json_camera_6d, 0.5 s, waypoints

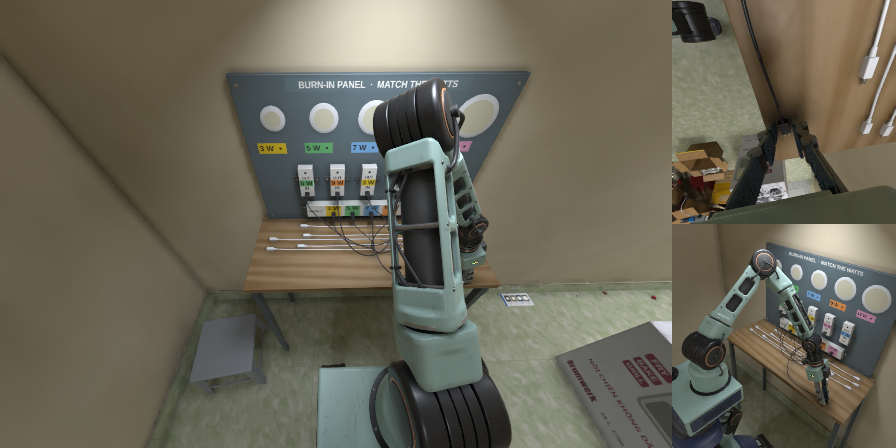R 427 164 753, 37 61 71, -14 -72 69, 26. Base. Camera 684, 0 -69 -72
{"arm": {"position": [0.427, 0.164, 0.753], "rotation": [-0.920, 0.347, 0.181, -0.135, -0.716, 0.685], "gripper": 0.026}, "base": [0.000, 0.000, 0.000]}

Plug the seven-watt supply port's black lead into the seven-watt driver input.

{"arm": {"position": [0.427, 0.164, 0.753], "rotation": [-0.921, 0.342, 0.186, -0.127, -0.716, 0.686], "gripper": 0.008}, "base": [0.000, 0.000, 0.000]}
